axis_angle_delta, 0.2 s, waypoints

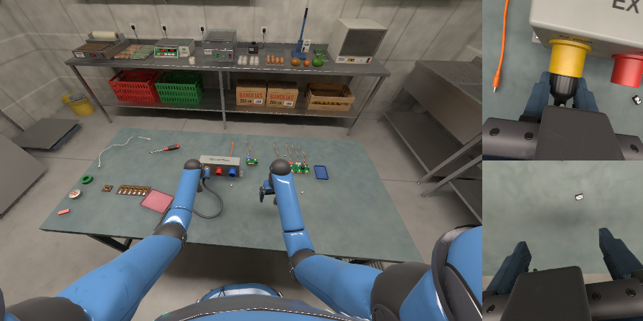R 494 -183 133, 0 0 -100, 0 -100 0, 94. L 692 152 65, 42 -6 -91, -16 -99 0, 33. Base. Camera 104 -6 874, 65 -5 -76, -8 -100 0

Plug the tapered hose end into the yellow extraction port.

right position: 0.2 0.0 -0.1; rotation: 0.23 0.97 0.00 0.1
left position: 1.3 -0.2 0.0; rotation: -0.37 -0.92 -0.07 0.6; gripper: 0.0
